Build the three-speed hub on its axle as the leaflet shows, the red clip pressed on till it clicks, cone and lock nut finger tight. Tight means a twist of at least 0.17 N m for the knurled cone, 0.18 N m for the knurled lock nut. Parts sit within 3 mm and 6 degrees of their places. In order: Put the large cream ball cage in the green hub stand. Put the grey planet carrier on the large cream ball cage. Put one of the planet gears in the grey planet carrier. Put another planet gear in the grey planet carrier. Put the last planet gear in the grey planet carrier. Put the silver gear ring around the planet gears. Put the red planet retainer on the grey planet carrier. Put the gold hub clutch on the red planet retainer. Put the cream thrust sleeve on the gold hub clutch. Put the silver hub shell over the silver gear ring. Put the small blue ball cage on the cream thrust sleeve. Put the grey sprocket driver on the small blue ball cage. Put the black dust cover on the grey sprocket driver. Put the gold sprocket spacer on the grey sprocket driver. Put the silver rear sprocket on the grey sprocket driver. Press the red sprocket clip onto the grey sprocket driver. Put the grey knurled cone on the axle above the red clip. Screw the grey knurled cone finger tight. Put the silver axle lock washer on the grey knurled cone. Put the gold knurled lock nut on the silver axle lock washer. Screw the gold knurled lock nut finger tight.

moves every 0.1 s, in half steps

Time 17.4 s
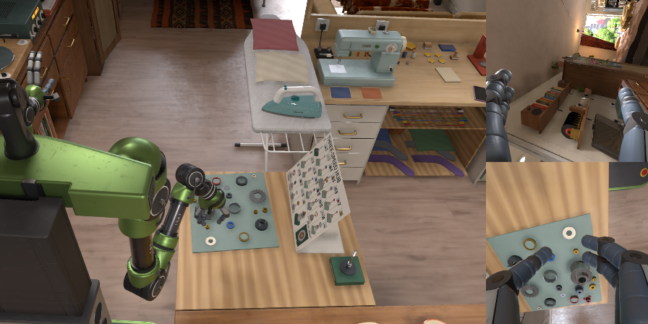C546 R492814482500600500400500502036t500473645i512526647m488526647e445809419 L342727571503468595501595532126t500575645i512426647m488426647e339802466

R499558498e501560502 L500558497e501560502
R499556498e502560503 L500556497e500558503
R500560500e501560502 L500558497e500560500
R499558498e501560502 L498558497e500558500
R500558497e501560502 L498558497e500560500
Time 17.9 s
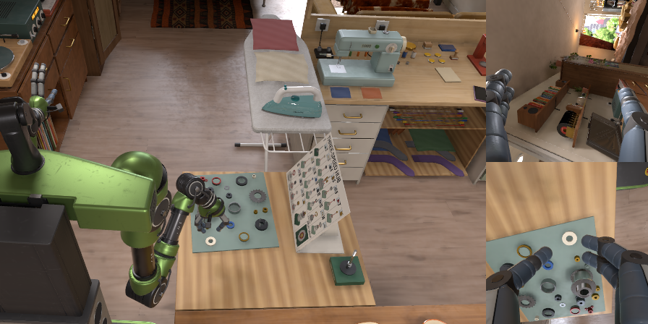C546 R492826482500600500400500502036t500473645i512526647m488526647e445820419 L342739571503468595501595532126t500575645i512426647m488426647e339813467

R500558497e500560500 L498558497e500560500
R500560497e500560500 L500558497e500560500
R499560498e500560500 L500558497e500560500
R499560498e501560502 L500558497e501560502
R499554498e504562505 L499554498e501558504
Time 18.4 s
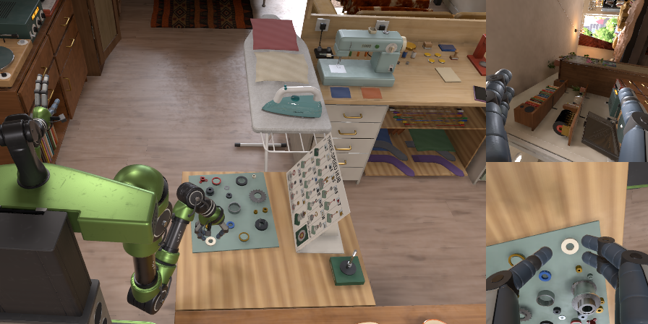C546 R492837482500600500400500502036t500473645i512526647m488526647e445831419 L342750570503468595501595532126t500575645i512426647m488426647e339824466

R500548500e504562509 L499548498e501556512
R500538500e505554511 L499540498e499548513
R499530498e503542508 L500530497e500536510
R500520497e502526503 L500520497e501524504
hold
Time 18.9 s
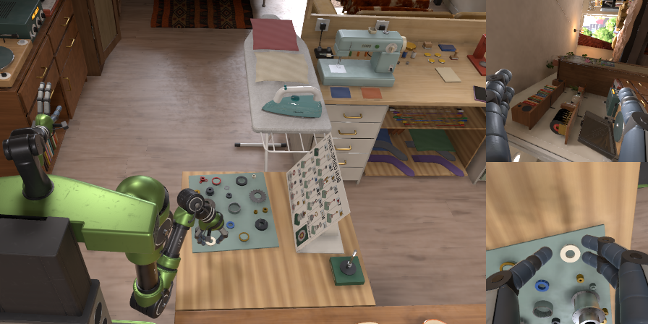C546 R492844482500600500400500502036t500473645i512526647m488526647e445841420 L342757571503468595501595532126t500575645i512426647m488426647e339833468

hold
hold
hold
R499508518500488500500
R496518538500478500500
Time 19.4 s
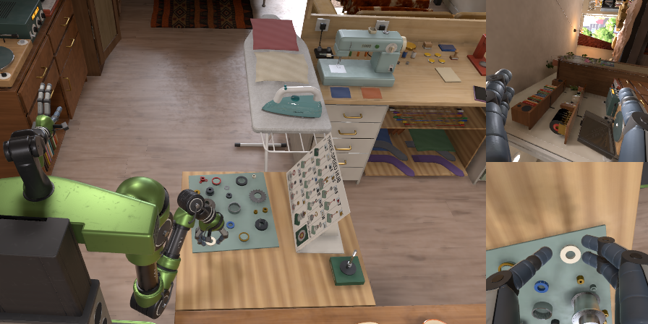C546 R492845483500600500400500500036t500473645i512526647m488526647e445841420 L342758570503468595501595532126t500575645i512426647m488426647e339834468

R495528554500466500500
R494538556500462500500
R497546547500462500500
R496550532500464500500
R497540517
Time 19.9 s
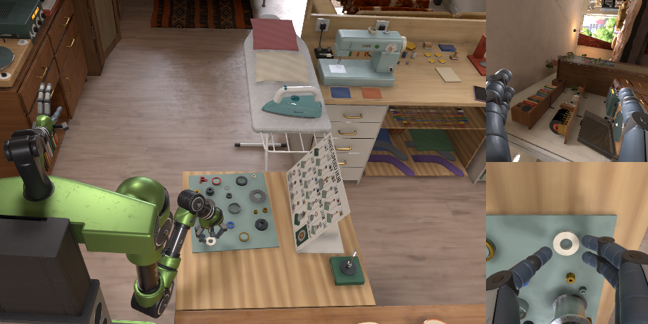C546 R492853492500600499403500476036t500473645i512526647m488526647e446841420 L342758571503468595501595532126t500575645i512426647m488426647e339834468

R498524507503486500500
R500510500503494500500
hold
hold
hold
R500502500
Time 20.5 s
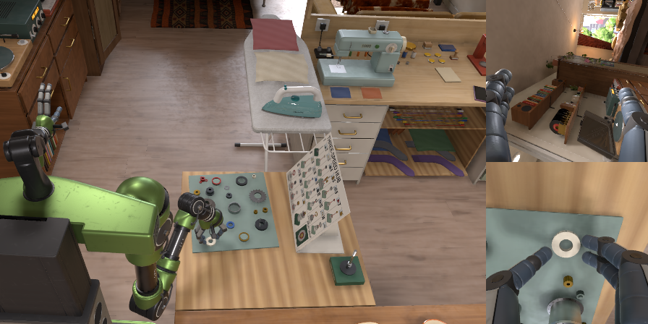C546 R492855493500600500404500472036t500473645i512526647m488526647e445841418 L342758571503468595501595532126t500575645i512426647m488426647e339834468

R500506500
R500510500
R502514499
R502512499
R500510497
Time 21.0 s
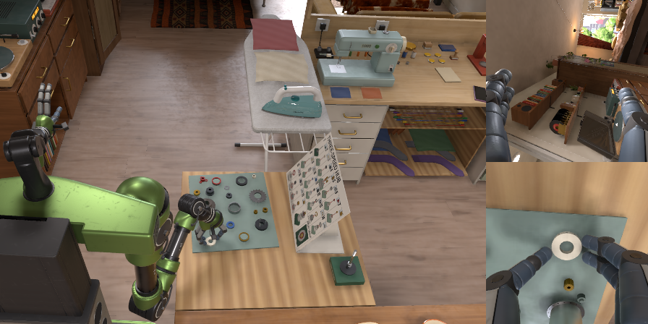C546 R492857493500600500404500472036t500473645i512526647m488526647e445841418 L342758571503468595501595532126t500575645i512426647m488426647e339834468

R499506498
hold
hold
Rt500504500i500495500m500495500
Rt500505500
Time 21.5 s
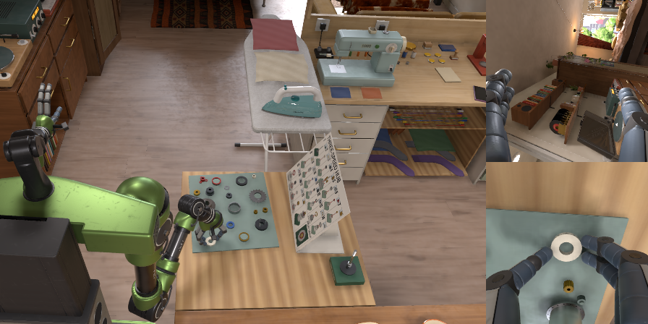C546 R492858493500600500404500472032t500475645i512524647m488524647e444841417 L342758571503468595501595532126t500575645i512426647m488426647e339834468

Ri500495500m500495500
Rt500505500i500495500m500495500
Rt500500501i500498500m500495500
Rt500499500i500500499m500494500
Rt500503499i500497499m500498499
Rt500506498i500495499m500497499
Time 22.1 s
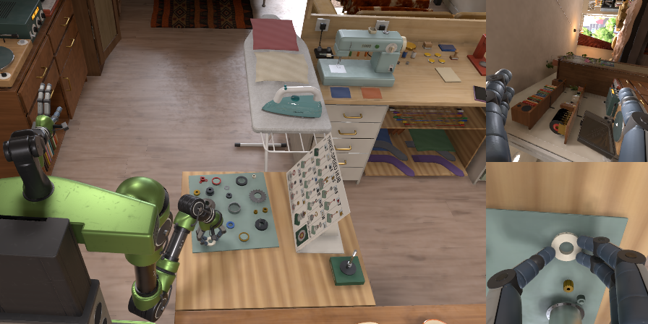C546 R492858493500600500404500472025t500477646i512520646m488518647e444841417 L342758570503468595501595532126t500575645i512426647m488426647e339834468

hold
Rt500503499m500498499
Rt500502499
Rm500498499
Rt500503499
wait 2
R500490497
R500480497
R505462496
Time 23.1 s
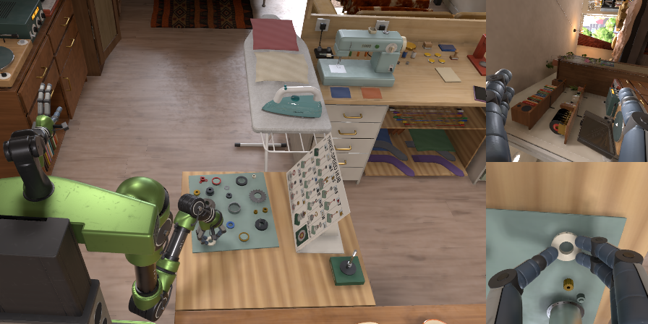C546 R492857493500600500404500472020t500480644i512518646m488517646e444841417 L342758571503468595501595532126t500575645i512426647m488426647e339834468

R512450496500502500500
R531436492500504500500
R555430487500506500500
R585426480500508500500
R608428475500510500500
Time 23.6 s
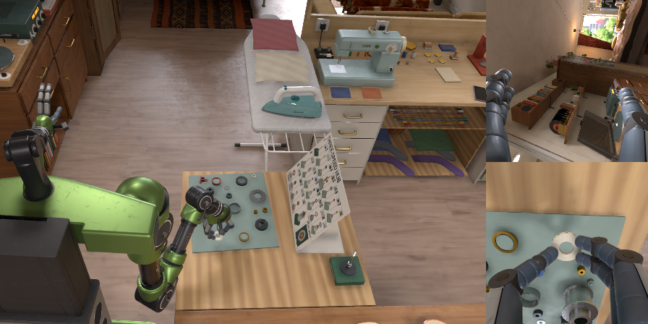C546 R500845491499600500403500475020t500480644i512518646m488517646e448842426 L342758571503468595501595532126t500575645i512426647m488426647e339834468

R626434470499510498500
R637440467499510498500
R642446463499510498500
R644450464499510498500
R644454464499510498500
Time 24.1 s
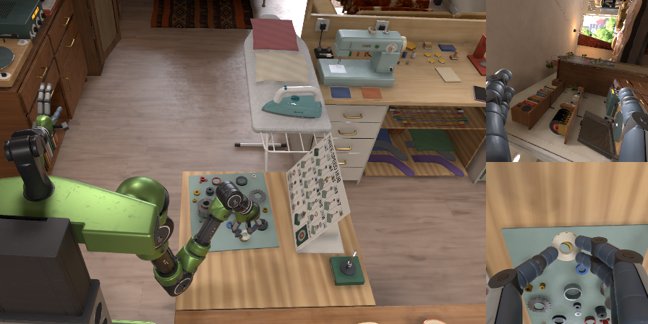C546 R526834485499600500402499482020t500480644i512518646m488517646e463840440 L342758571503468595501595532126t500575645i512426647m488426647e339834468

R644456464499510498500
R644458464500510497500
R646460463500510497500
R647462464500510497500
R647462464502510499500
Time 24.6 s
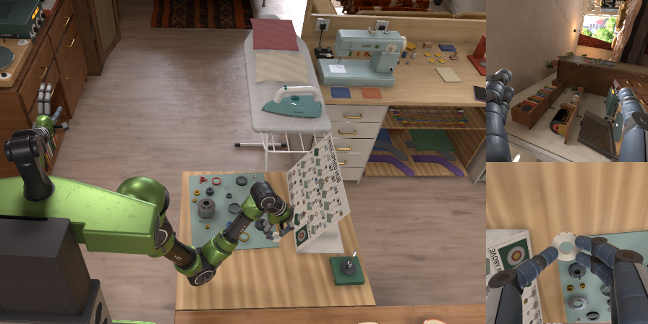C546 R554827479499600500401499488020t500480644i512518646m488517646e482833447 L342758570503468595501595532126t500575645i512426647m488426647e339834468

R647464464500510497500
R646464465502510499500
R646466465500510497500
R646466465500510497500
R647468464500510497500
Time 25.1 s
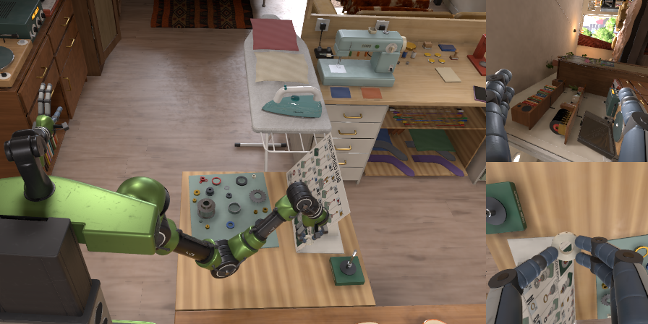C546 R583821473499600500400499495020t500481644i512518646m488517646e502822448 L342758570503468595501595532126t500575645i512426647m488426647e339834468

R647470464500512497500
R647472464500512497500
R646474465500510497500
R637478467500510497500
R622486470500508497500
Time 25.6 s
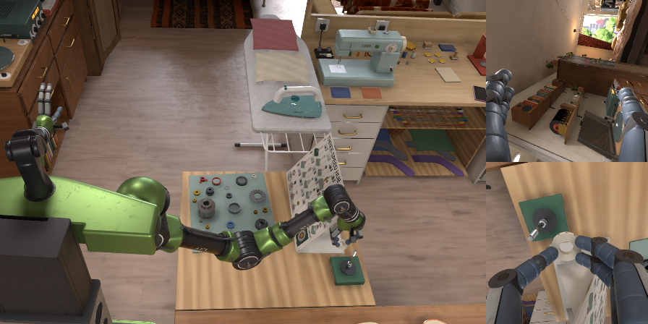C546 R610816467499600500400499502020t500481644i512518646m488517646e520805447 L342758570503468595501595532126t500575645i512426647m488426647e339834468

R593504479500508497500
R563518484
R534522492
hold
hold
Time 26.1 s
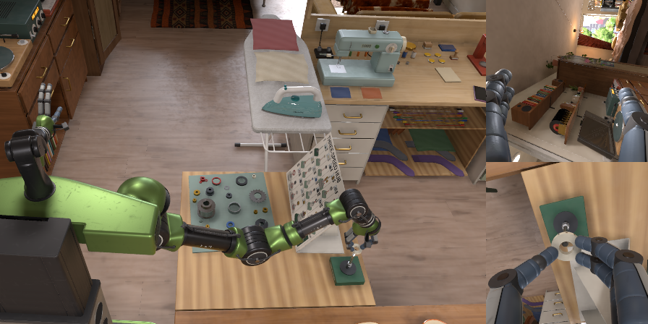C546 R621819464500600500400500505020t500481644i512518646m488517646e526797446 L342758571503468595501595532126t500575645i512426647m488426647e339834468

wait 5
R497496500
R496496501
hold
hold
hold
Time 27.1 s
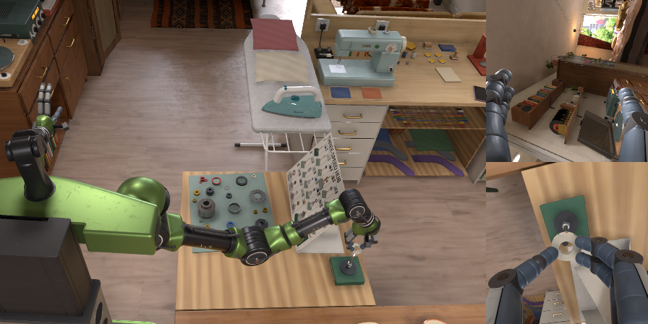C546 R621819465500600500400500505020t500481644i512518646m488517646e526797446 L342758571503468595501595532126t500575645i512426647m488426647e339834468

R497500500498500501500
R498504501
R500508503497500502500
R501510502
hold
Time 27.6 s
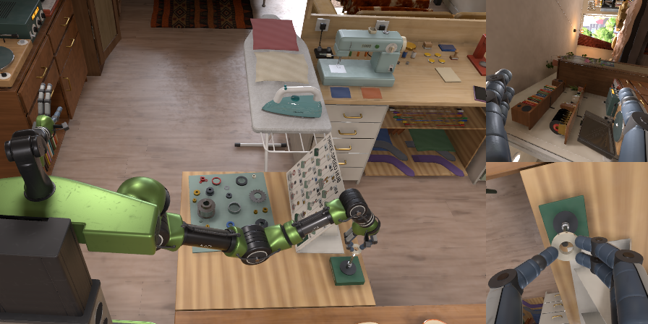C546 R621821465499600499400499505020t500481644i512518646m488517646e526797447 L342758571503468595501595532126t500575645i512426647m488426647e339834468

hold
R497502500
R497504500
R497506500
R499510498
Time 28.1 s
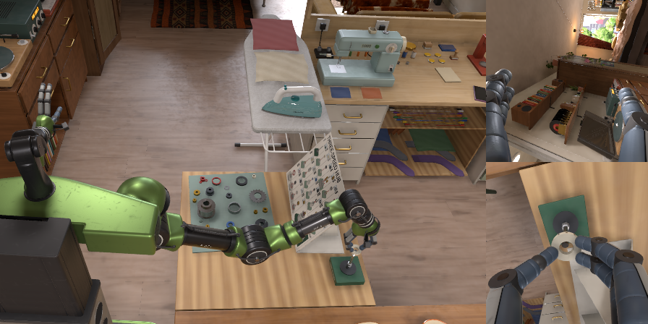C546 R621822466499600498400499505020t500481644i512518646m488517646e526797447 L342758570503468595501595532126t500575645i512426647m488426647e339834468

R499516498
R498524497
R498536497
R498550497
R499564498
